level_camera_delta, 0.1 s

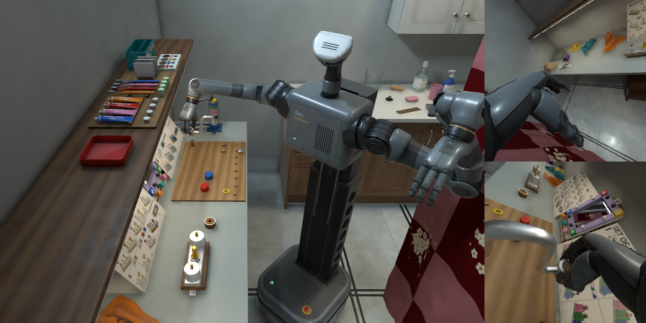R -264 971 1579, 1 100 0, -48 1 -88, 22, tips 18 28 123, 25 67 125, 6 66 124, -14 43 57. L 486 613 724, 0 100 0, 69 0 72, 96, tips 17 13 122, 29 -106 123, 6 -107 125, -18 -107 121. Base. Camera 1158, 0 60 80, 100 0 0

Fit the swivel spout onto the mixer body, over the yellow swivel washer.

R506498446499498498485t506539481i498477491m500482492r500500499 L500500500 B500500500
